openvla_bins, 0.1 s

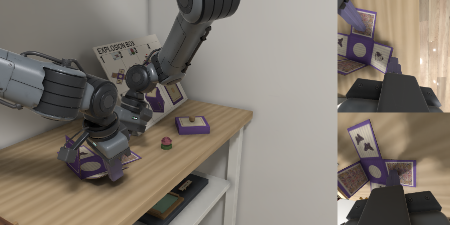R -139 109 870, -32 94 7, 71 19 68, 0. L -117 133 717, 9 78 62, 65 42 -63, 0. Base. Camera 410, 0 -94 -33

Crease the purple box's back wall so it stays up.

128 128 128 128 128 128 1 125 123 131 132 127 136 1 128 128 128
